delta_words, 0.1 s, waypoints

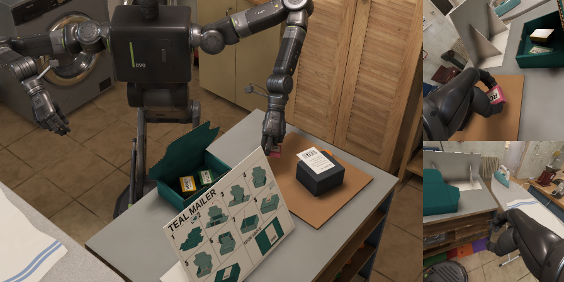R -497 1206 1459, 46 88 8, 17 0 -99, 30, tips 15 24 124, 23 70 126, 6 69 125, -10 40 66, -21 39 59. L 169 1327 1479, -9 99 -6, 14 8 99, 41, tips 15 -17 124, 23 -73 125, 6 -73 125, -10 -42 56, -22 -42 51. Base. Camera 2279, -1 66 75, 100 1 0

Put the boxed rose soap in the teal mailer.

R right 1 tipaway 0 close 1t500500500i500499499m500500500r500500499l500500499 L left 13 up 7 near 4 cw 7 tipleft 1 close 15t501482496i499508499m500509497r500500500l501501501 B500500500
